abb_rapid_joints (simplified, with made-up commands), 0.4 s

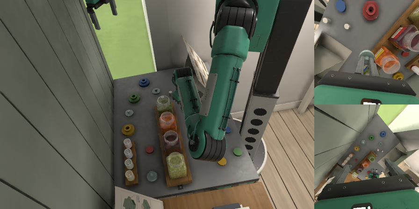R joints 120 -14 -110 56 129 -86 75, 594 187 613, 0 0 -100, -20 -98 0, 110. L joints 4 55 -54 137 32 -89 29, 259 238 179, 0 0 -100, 60 80 0, 15. Torso joints 890. Base. Camera 63 951 1062, 29 -59 -75, -95 -30 -13
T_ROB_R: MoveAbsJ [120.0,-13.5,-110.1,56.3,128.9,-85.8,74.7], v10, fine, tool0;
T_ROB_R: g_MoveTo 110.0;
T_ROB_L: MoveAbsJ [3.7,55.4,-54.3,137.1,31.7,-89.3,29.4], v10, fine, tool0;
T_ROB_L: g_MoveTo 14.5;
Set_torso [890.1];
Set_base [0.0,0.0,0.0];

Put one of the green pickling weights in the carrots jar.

T_ROB_R: MoveAbsJ [120.1,-13.4,-110.1,56.5,128.9,-85.7,74.8], v10, fine, tool0;
T_ROB_L: MoveAbsJ [15.9,64.2,-52.0,134.7,48.2,-86.2,-3.5], v300, fine, tool0;
T_ROB_L: g_MoveTo 8.4;
Set_base [0.2,-0.1,0.0];
